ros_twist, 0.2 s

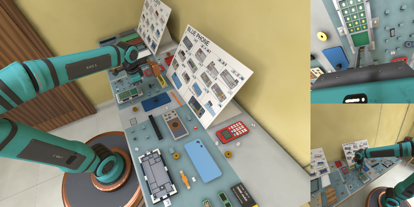R 296 320 45, 0 1 -100, -39 92 1, 15. Camera 496 -282 646, -13 62 -77, 99 2 -15

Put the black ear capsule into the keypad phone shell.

twist: {linear: {x: -0.002, y: 0.001, z: -0.012}, angular: {x: 0.00, y: 0.00, z: 0.00}}
gripper: {position: 0.012}
